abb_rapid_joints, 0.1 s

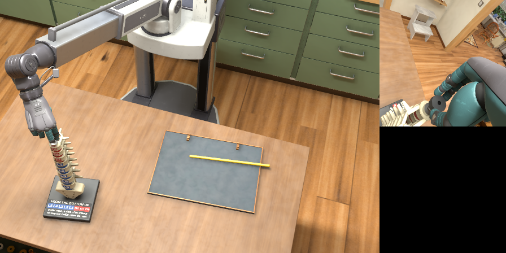R joints 11 111 321 29 -88 -49, 853 -59 396, -1 0 -100, 73 68 0, 20, tips 15 29 122, 24 63 123, 6 65 123, -8 28 64, -17 31 57. Torso joints 629. Base. Camera 1570 564 1615, -58 -15 -80, -29 96 3
MoveAbsJ [11.3,111.0,320.8,29.3,-87.9,-48.8], vmax, fine, tool0;
g_MoveTo 20.3;
Set_thumb [14.6,28.5,122.3];
Set_index [23.9,62.9,122.9];
Set_middle [6.2,64.6,122.9];
Set_ring [-8.2,28.4,63.9];
Set_little [-17.4,31.2,56.6];
Set_torso [629.5];
Set_base [0.0,0.0,0.0];

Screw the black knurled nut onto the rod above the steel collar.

MoveAbsJ [12.3,111.6,325.9,29.7,-88.9,-49.4], vmax, fine, tool0;
g_MoveTo 5.1;
Set_thumb [15.7,38.7,119.2];
Set_index [22.9,57.9,121.9];
Set_middle [6.6,60.8,121.6];
Set_ring [-8.1,28.5,63.0];
Set_little [-16.6,31.0,57.9];
Set_base [0.1,0.0,0.0];
